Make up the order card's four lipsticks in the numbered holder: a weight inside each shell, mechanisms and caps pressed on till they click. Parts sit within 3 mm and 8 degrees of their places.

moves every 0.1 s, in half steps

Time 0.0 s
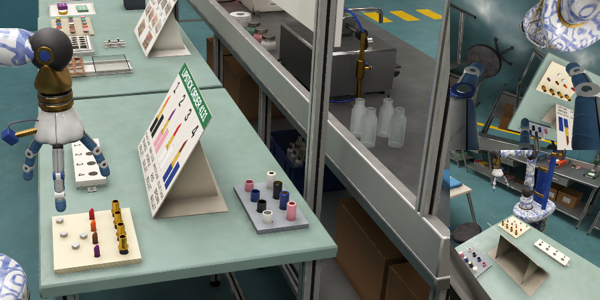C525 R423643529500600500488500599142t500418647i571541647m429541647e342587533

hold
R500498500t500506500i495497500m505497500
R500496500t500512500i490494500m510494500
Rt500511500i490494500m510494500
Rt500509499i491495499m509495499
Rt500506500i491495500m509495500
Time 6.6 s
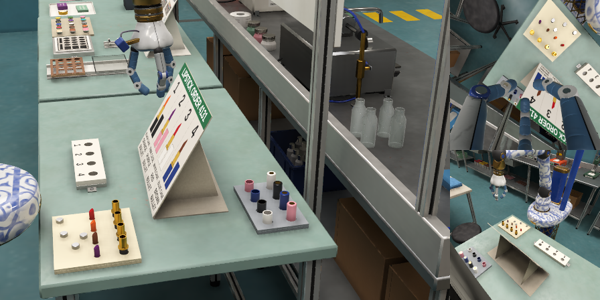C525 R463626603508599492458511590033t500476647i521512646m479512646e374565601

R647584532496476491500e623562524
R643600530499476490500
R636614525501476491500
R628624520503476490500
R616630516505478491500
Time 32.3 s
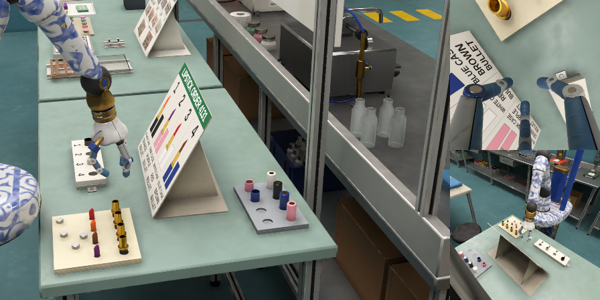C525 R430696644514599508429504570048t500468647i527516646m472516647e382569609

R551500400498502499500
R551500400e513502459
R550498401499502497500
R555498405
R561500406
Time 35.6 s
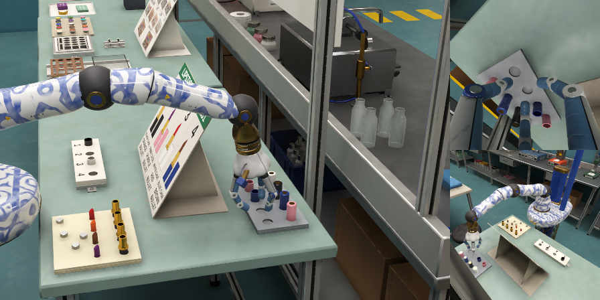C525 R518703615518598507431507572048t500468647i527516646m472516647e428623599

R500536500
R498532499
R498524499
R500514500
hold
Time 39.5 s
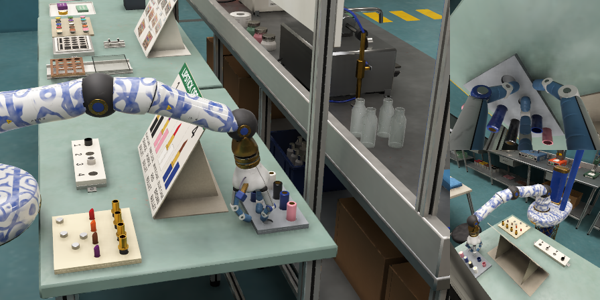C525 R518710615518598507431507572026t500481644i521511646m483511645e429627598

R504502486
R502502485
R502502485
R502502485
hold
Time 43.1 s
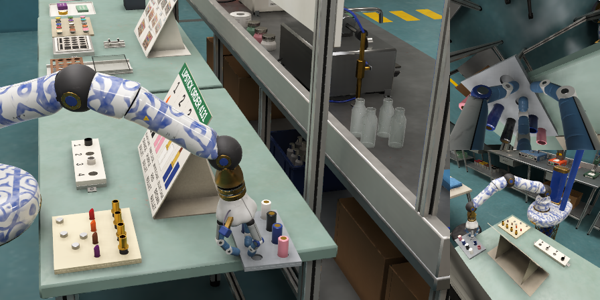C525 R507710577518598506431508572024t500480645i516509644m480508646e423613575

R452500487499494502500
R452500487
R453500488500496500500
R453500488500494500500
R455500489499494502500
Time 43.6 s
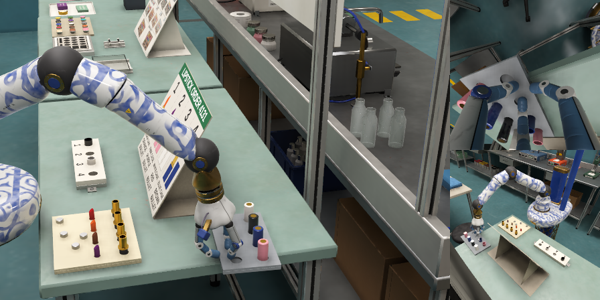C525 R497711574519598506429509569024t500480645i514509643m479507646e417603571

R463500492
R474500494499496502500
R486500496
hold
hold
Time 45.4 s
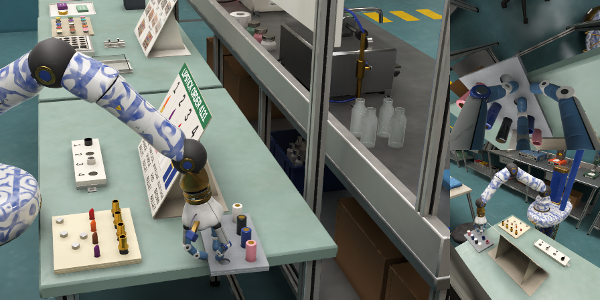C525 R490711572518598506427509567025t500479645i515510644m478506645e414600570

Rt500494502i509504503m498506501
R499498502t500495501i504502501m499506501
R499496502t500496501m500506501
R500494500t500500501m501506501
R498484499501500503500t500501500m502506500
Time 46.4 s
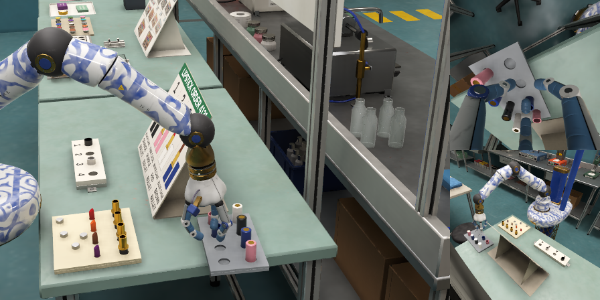C525 R490698578510599504429505570037t500474647i523513646m478515647e413595576

R501478596497506510500
R501492600497506512500
R499500595497506512500
R500504586497506510500
R500512563498504508500
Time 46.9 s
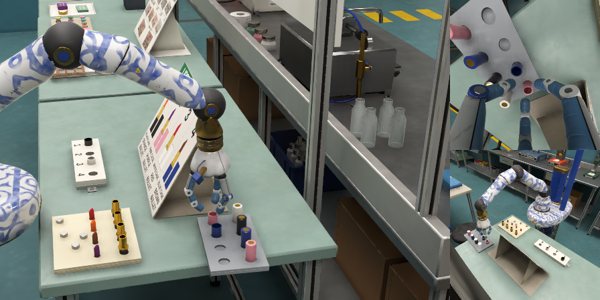C525 R490695603501600500433501574037t500474647i523513646m478513647e417597591

R500520535
R500520512
hold
hold
hold
hold
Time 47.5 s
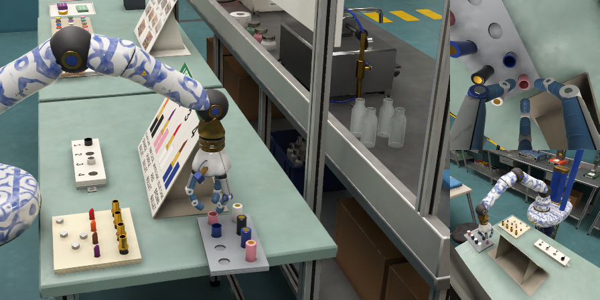C525 R490699607500600500433500574037t500474647i523513646m478513647e419600593

hold
hold
R503514502
R505528503
R505536503
R502530501
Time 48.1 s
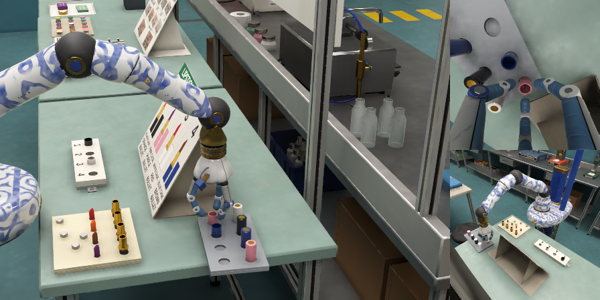C525 R491704608499600500433499574037t500474647i523513646m478513647e420603593

R500518500
hold
R500500500
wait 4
Rt500506500i496497500m505497500
Rt500511500i491495500m510494500
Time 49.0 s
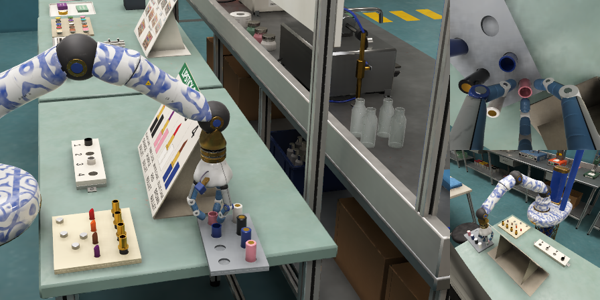C525 R491706608500600500433500574032t500476647i521512646m480512647e421604593

Rt500511500i490494500
Rt500503499i496498499m504497498
Rt500505497i493496496m508495495
Rt500509495i489494493m512493493
R500488500i488493494
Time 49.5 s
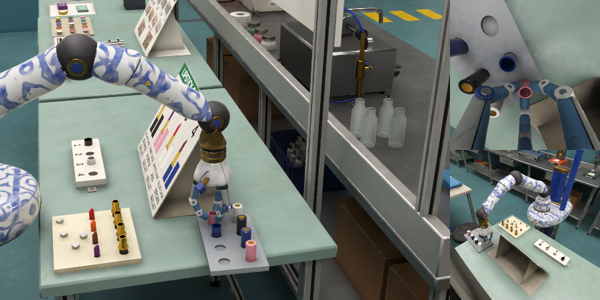C525 R491706608500600500433500574019t500483646i516509646m485508646e421604593

R500468500t500509496i489494495m512494494
R486446492500498500500
R466432479
R440438464500498500500
R418462454500498500500
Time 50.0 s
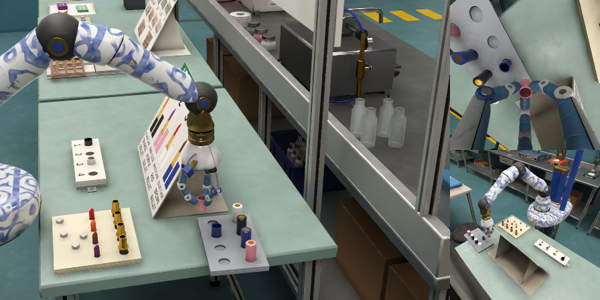C525 R482692603501600500432500573019t500483646i516509646m485509646e413593591

R402482458
R392492475499498502500
R389496503
R393496534
R402496558501498503500
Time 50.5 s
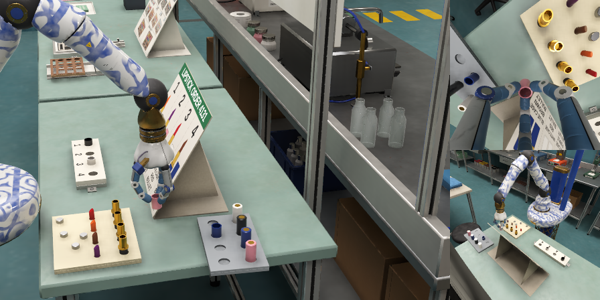C525 R455690603501600500431501573019t500483646i516509646m485509646e396576589

R412498573
R422498584
R430498593501498503500
R435498597
R441498600501498503500
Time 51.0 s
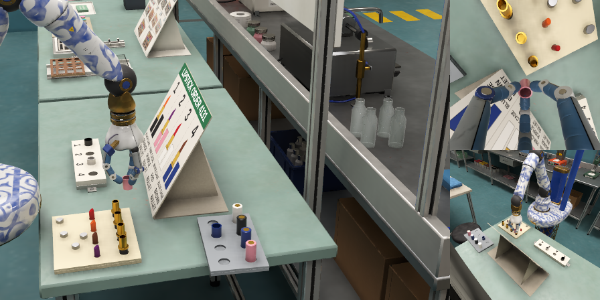C525 R438690623501600500430501572019t500483646i516509646m485509646e386570598

R444498602
R447498601
R447498601500498500500
R448498602
R450498603502498501500
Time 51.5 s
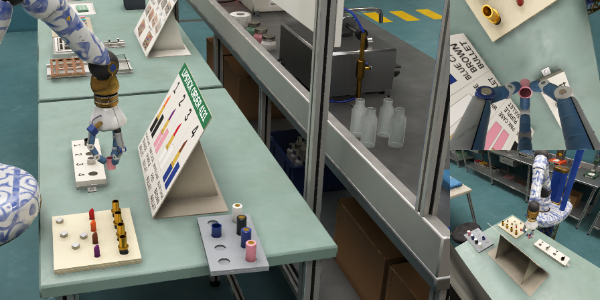C525 R423689653501600499429501571019t500483646i516509646m485509646e383570609

R450498603502498501500
R448498602
R447498604502498501500
R448498602e494518557
R450498603502498501500
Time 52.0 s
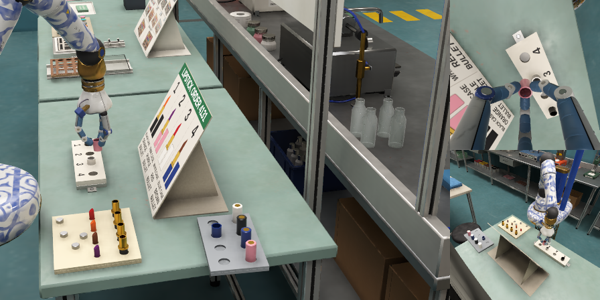C525 R410689680500600500428500570019t500483646i516509646m485509646e383573623

R450500599
R455504592500498500500
R464510572
R479520543
R492520516
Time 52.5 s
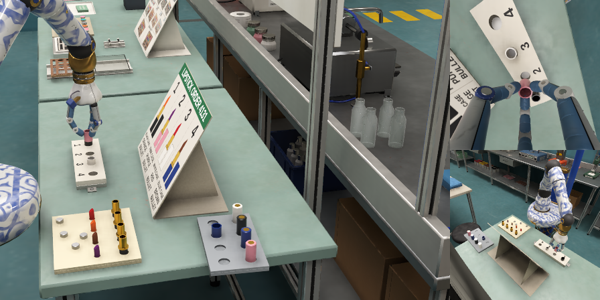C525 R401692698500600499427501569019t500483646i516509646m485509646e382580636

hold
R500502500
Ri488494494m511494495
hold
hold
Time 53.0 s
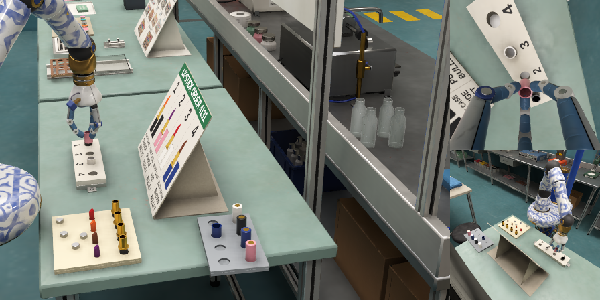C525 R401693698500600499427500569019t500483646i516509646m485509646e383581637

hold
hold
R499516497
R499532497
R500540500
R500536500
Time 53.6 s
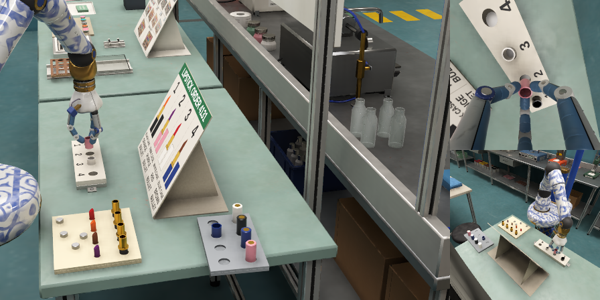C525 R401698698500600499427500569019t500483646i516509646m485509646e384583639

R500522500
hold
hold
hold
R501502498
R501508498
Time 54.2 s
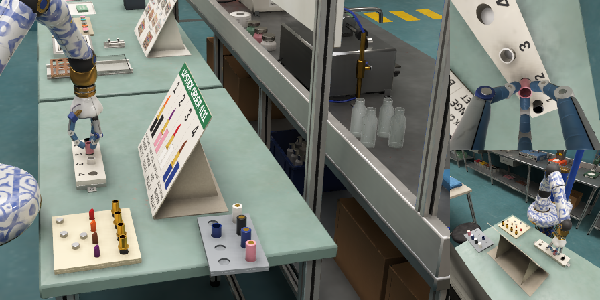C525 R401701698500600499427500569019t500483646i516509646m485509646e385584640

R500510500
R500510500
R498510499
R500498500
hold
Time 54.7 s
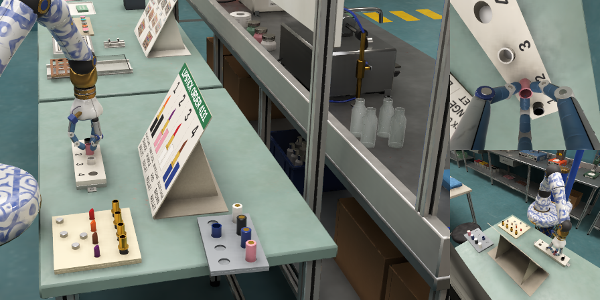C525 R401702698500600499427500569019t500484645i515509646m484509647e385585641

Rt500507497i489492494m513494493
hold
hold
hold
R499500497
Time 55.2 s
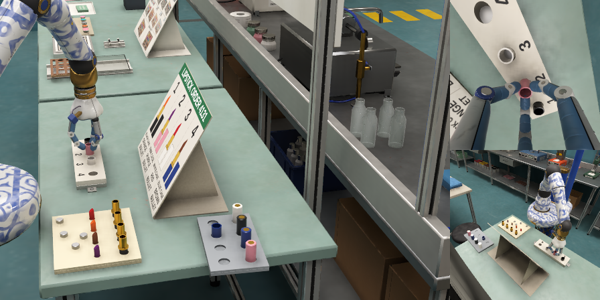C525 R401702698500600500427500569019t500483646i516508646m485509646e385585641

R499504497
R500508500
R500512500i488494494m511494495
R500510500
R499510497
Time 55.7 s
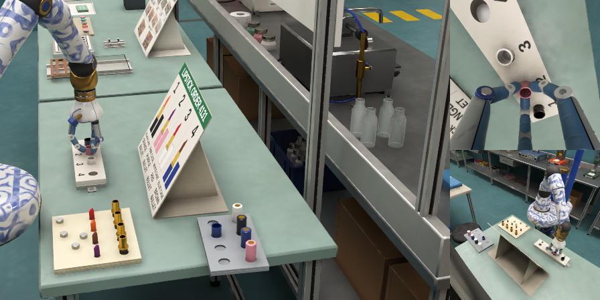C525 R401704698500600499427500569019t500483646i516509646m485509646e386586641

R500510500
R500512500
R500510500
R500498500
R500498500
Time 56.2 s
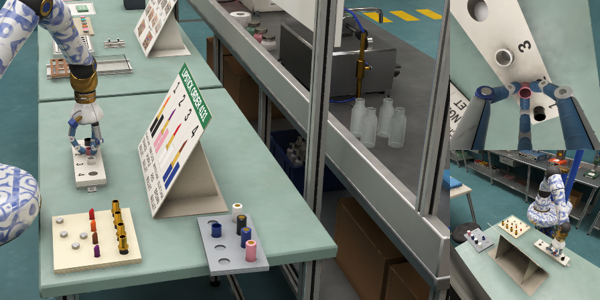C525 R401705698500600500427500569019t500483646i515509645m485509646e386586642

hold
hold
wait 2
Rt500506498i491495496m510496496
R500498500t500502499i496498498m504498498
Rt500499500i501500500m499500500
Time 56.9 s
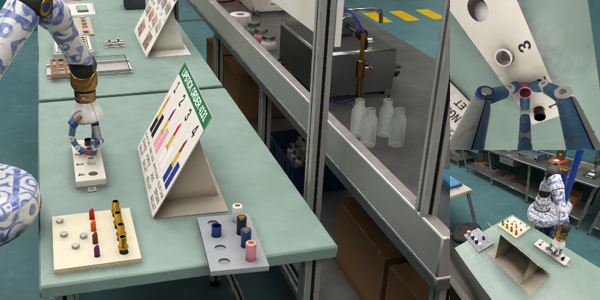C525 R401705698500600500427500569019t500483646i516509646m485509646e386586642

R501496498i501501500m499501500
Rt500499500i501501500m498501500
R500492500t500498500i502501500m498501500
R500478500t500496500i503502500m497502500
R502460492m497502500
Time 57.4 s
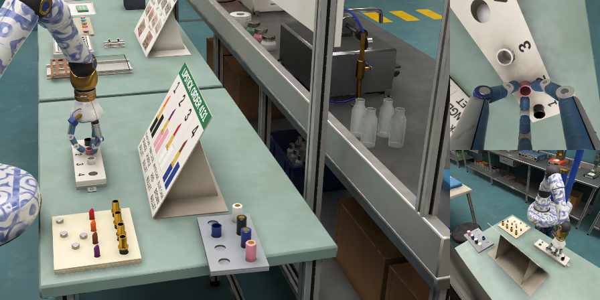C525 R401704698500600499427500569025t500480646i518510646m482510647e385585641

R517452464500502500500t500497500m497502500
R533456436t500498500
R545474413500502500500
R548490403500502500500t500499500i501501500
R551498400
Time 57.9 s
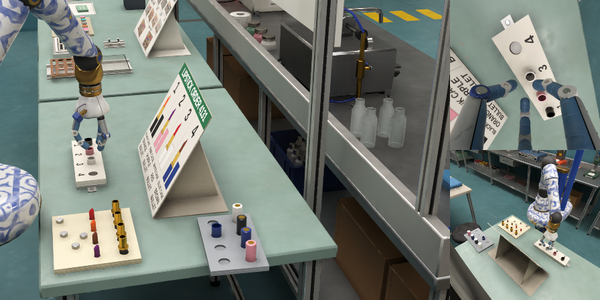C525 R409695681500600500428500570032t500476646i520512646m479512647e385576627

R551498400499502502500i501500501
R551498400
R551500400500502500500
R552500398498502499500
R552500398498502499500
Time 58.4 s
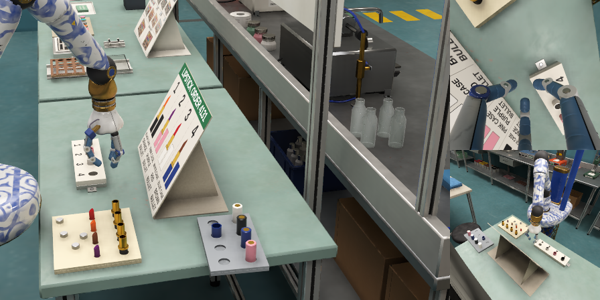C525 R422695655500600501430499571033t500476646i521512647m479512647e387572612

R551500400498502499500
R552500401
R552500401500502500500
R554500402500504500500
R557500404
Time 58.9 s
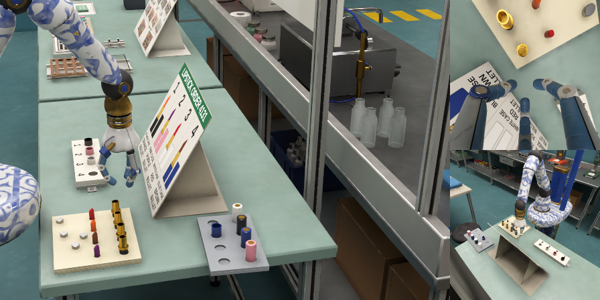C525 R436695628500600501431499572033t500476646i521512647m479512647e389572600

R561498406498502499500
R566498409498502499500
R571500412498502499500
R577500418498502499500
R582500425
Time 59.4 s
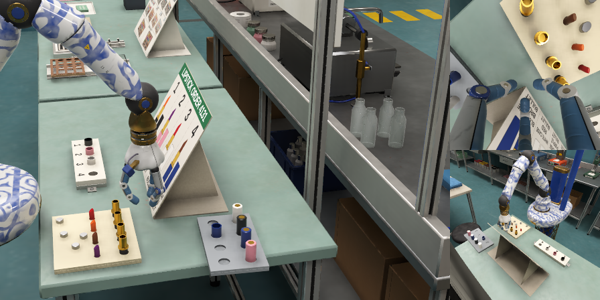C525 R453695605499600500432499573033t500476646i521512647m479512647e396576589

R590500435498502499500e544538477
R597502446e550546483
R606502468499504497500e557556490
R609502486e559564498
R606504503
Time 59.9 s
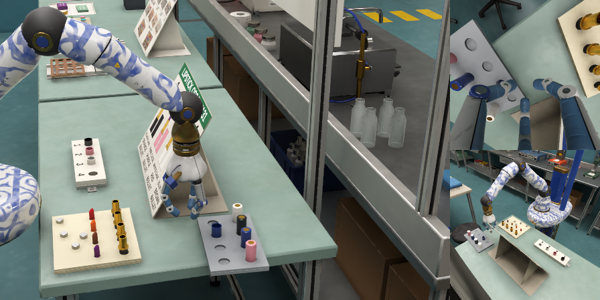C525 R479695593499600500434499575033t500476646i521512647m479512647e410590584

R593508509500502500500
R562516509
R531524507
R510516506
R502506504499500497500
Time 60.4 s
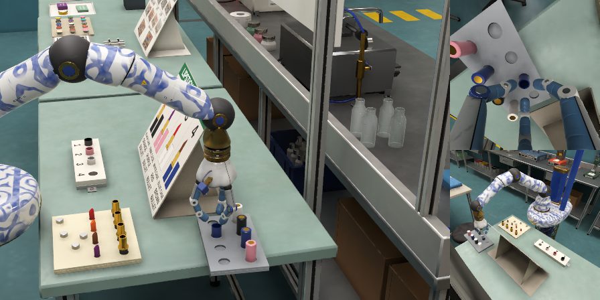C525 R492699594499600500434499575033t500476646i521512647m479512647e420603586

hold
hold
hold
hold
hold
R500514500
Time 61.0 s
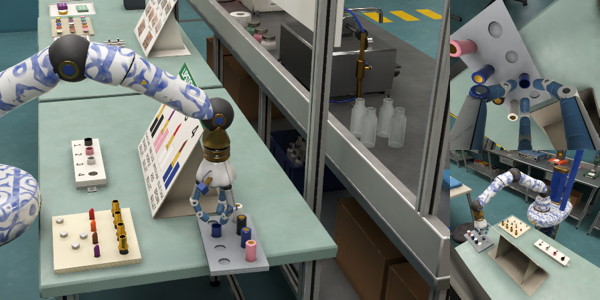C525 R493699594500600500434500575033t500476646i521512647m479512647e419602586

R501528498
R501534498
R500530500
R500518500
hold
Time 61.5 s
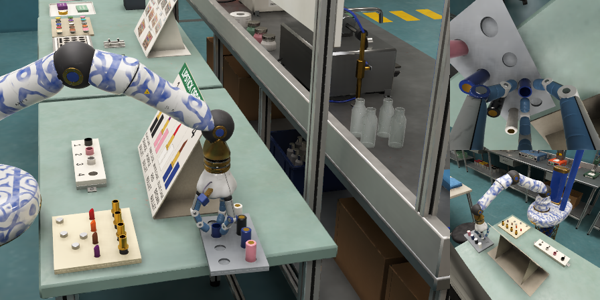C525 R493706594499600500434500575033t500476646i521512647m479512647e421606586

R500500500
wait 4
Rt500505501i495497500m505497500
Rt500510501m509495500
Rt500505500i495497500m504498500
Rt500506500i494497500m505497500
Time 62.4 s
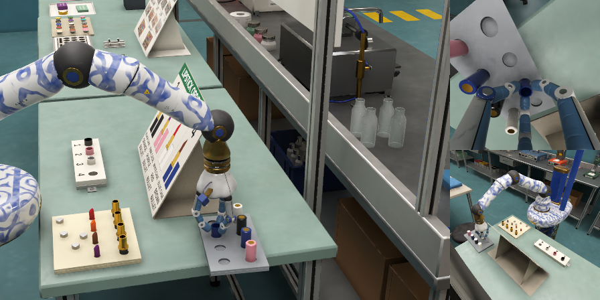C525 R493706594500600500434500575022t500482647i518510647m484509647e421606586

Rt500503498i496498498m503498498
Rt500507497i493496496m508495496
Rt500509496i491495495m510494495
Ri491495495
R500490500t500507497
